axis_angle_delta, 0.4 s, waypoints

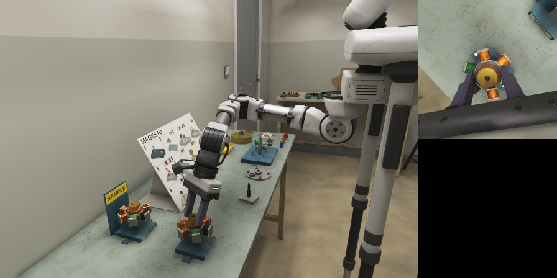R 604 400 103, 18 30 -94, 87 -50 0, 45. Base. Camera 295 989 551, 37 -87 -31, -92 -38 -4

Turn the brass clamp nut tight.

position: 0.0 0.0 -0.1; rotation: -0.85 0.53 0.00 19.3
base: 0.0 0.0 0.0
